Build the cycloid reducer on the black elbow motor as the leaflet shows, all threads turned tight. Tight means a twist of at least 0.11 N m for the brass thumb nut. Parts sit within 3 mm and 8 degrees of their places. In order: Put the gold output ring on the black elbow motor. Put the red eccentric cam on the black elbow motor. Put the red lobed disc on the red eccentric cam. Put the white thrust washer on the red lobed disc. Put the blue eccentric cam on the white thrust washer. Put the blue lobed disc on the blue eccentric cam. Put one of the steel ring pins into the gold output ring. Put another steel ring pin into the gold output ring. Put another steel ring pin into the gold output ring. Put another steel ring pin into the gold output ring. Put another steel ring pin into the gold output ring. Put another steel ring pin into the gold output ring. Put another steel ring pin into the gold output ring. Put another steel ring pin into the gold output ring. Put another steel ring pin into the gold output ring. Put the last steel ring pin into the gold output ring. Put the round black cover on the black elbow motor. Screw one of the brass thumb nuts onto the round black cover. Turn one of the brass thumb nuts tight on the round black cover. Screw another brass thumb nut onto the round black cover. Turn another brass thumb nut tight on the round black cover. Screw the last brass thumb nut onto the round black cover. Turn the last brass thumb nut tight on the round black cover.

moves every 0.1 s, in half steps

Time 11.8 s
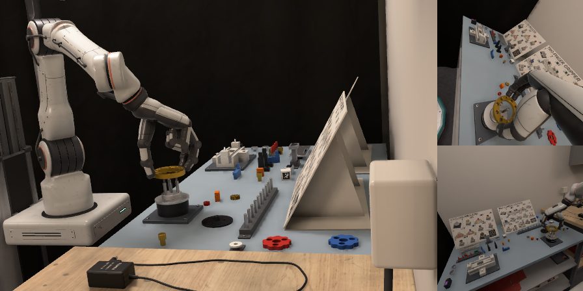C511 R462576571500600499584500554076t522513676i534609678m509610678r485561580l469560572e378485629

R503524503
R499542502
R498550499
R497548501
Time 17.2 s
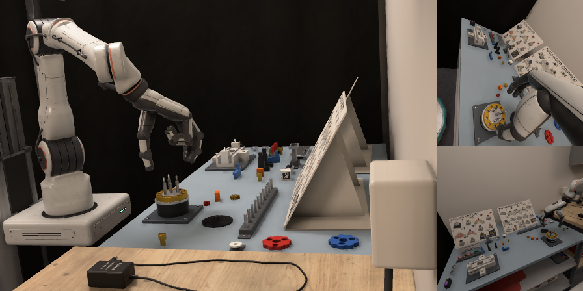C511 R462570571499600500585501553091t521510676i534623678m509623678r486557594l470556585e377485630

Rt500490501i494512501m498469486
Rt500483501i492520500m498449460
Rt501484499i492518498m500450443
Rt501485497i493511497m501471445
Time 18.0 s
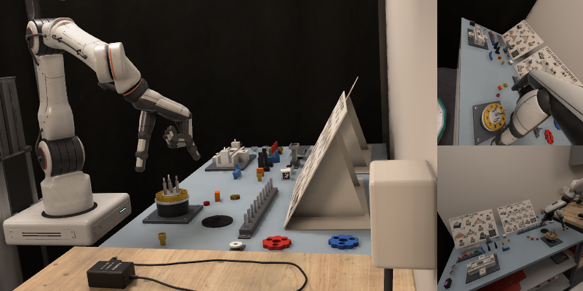C511 R462570571499600500585501553098t521484675i522645677m509562607r486557594l470556585e377485630

Rm500500498
R500488500500502500500t500509501i499494501
R503464499500508500500t500514501i499488501
R517456496500518500500t500515501i500488501
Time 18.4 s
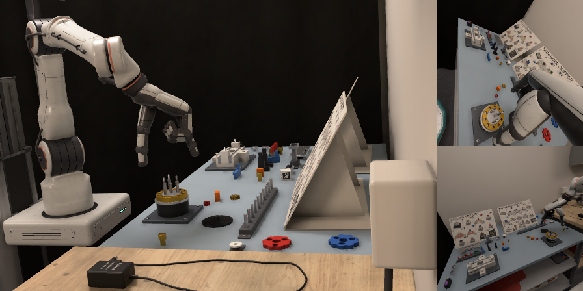C511 R463566571499600500587501549082t521495677i521636679m509562606r486557594l470556585e377485631

R546482489501534498500t500512500i500492499
R573516481501544498500t500513500i500493499
R586544478499546497500t500513500i500490500
R590556478497542497500t500513500i500489500
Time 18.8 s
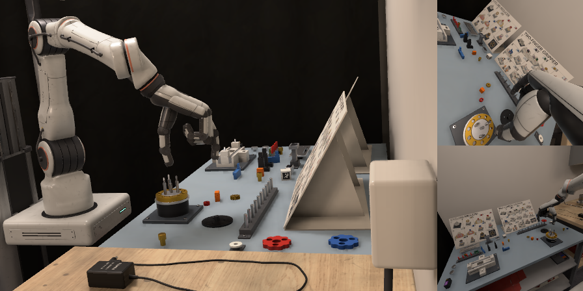C511 R479571566499600501598501520061t521511677i521625678m509562606r486557594l470556585e379485629

R589560479496540494500t500511500i500489500
R587562479496542494500t500510496i500489499
R583566479496544494500t500509491i500489491
R568568483494540493500t501509484i501488484
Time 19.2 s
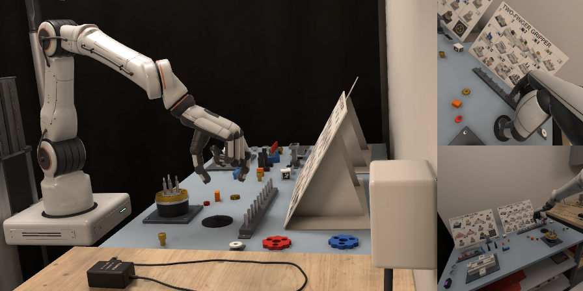C511 R498585561500600501599500489039t522525671i521609673m509562606r486557594l470556585e388487623

R541566491494532493500t501506485i502489480
R516552498496520494500t500503492i502490487
R502526501t501506493i502490494
R497508501497502497500t502511495i502490499
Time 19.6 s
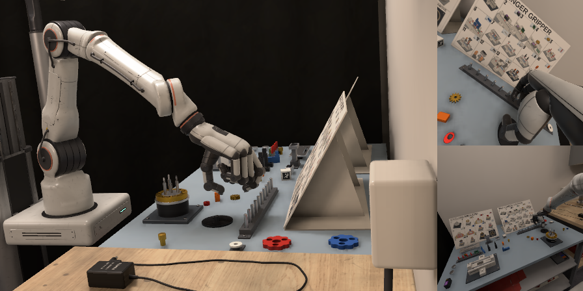C511 R502594561502600500597498476025t523532657i524596657m509562606r486557594l470556585e393488621

Rt502511496i501495500
Ri500495500
R499498502t500504500i500497500
Rt500501500
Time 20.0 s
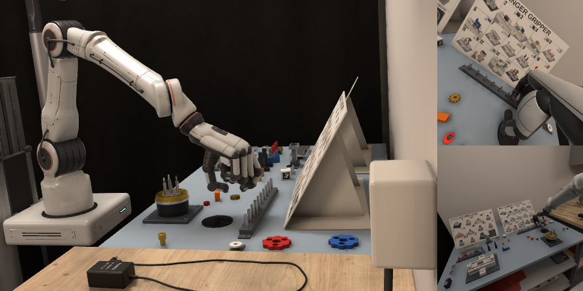C511 R502594561503600499597497476012t524542655i525590657m509561605r486557594l470556585e392488621

Rt500501500
Rt500502500
Rt500500499i500497499m500500499r500500499
Rt501503498i501495498m500500496r500500497l500500497
Rt500501500i500499500m500501500r499500500l501500500
R497500503500502500500t500503500i500498500m500501500r500500499l500500499
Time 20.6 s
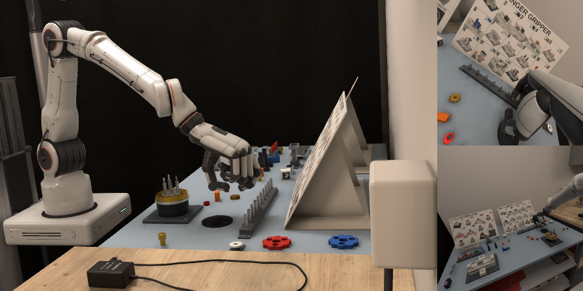C511 R502594561503600499597497476008t525545653i526586656m509561603r486557592l470556583e392488621

R491502511500508500500t500500501i499502501m500500503r500500502l500500502
R485502520500516500500l500500501
R480500526498520499500
R477502529498522499500
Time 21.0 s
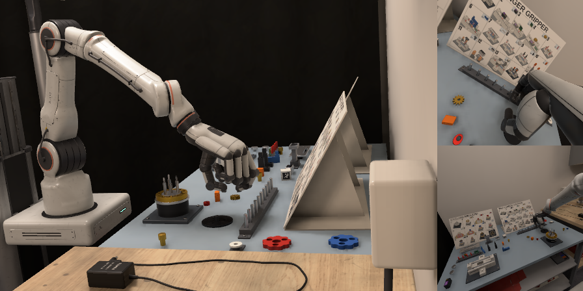C511 R499594564503600499594497466008t525545654i525588657m509561605r486557594l470556585e388486625

R479504528500522500500
R480504526499520502500
R481504524499518502500
R482502523499516502500
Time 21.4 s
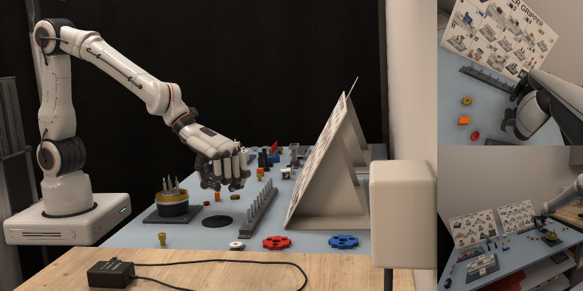C511 R495595570503600498588496452009t525545654i525588657m509561605r486557594l470556585e383485630

R482504523499516502500
R484502522500518500500
R484502522500518500500
R483502523499518502500
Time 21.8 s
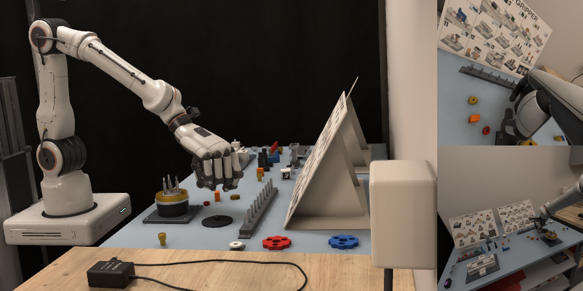C511 R491596575503600498581496441009t525545654i525588657m509561605r486557594l470555585e379485633

R482504527499520502500
R478504530500522500500
R475506533500524500500
R472512536499526502500
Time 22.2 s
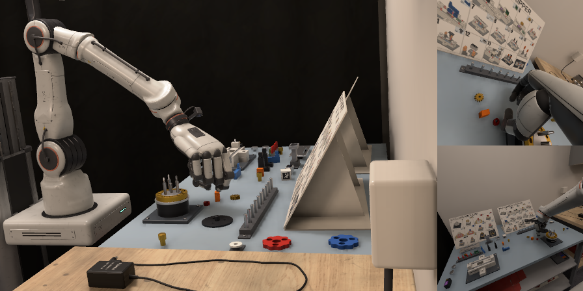C511 R487597581503600497570496428009t525545654i525588657m509561605r486557594l470556585e374484636

R473528537499520502500
R477542534502510501500
R485548520502504501500
R493538506
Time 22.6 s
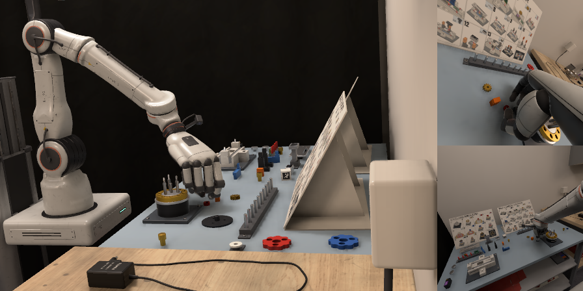C511 R482605588503600497562496422009t525545654i525588657m509561605r486557594l470556585e374484636

R498520499
hold
hold
hold
